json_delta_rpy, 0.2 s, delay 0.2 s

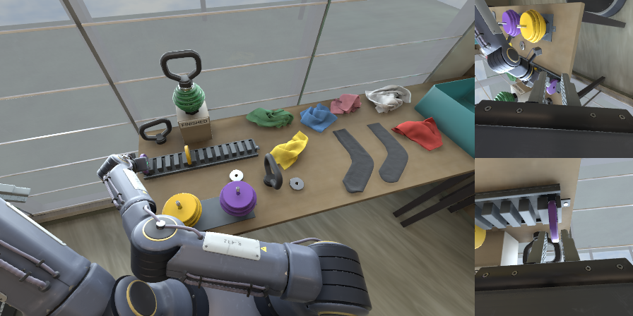R 557 296 104, 64 6 -77, -9 100 1, 22. L 362 496 287, 7 -70 -71, -7 70 -71, 22. Base. Camera 46 -8 756, 59 -10 -80, -16 -99 0

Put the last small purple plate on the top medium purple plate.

{"right": {"position": {"x": 8.3, "y": 0.9, "z": -12.1}, "rotation": {"roll": -0.1, "pitch": -0.5, "yaw": 0.0}}}
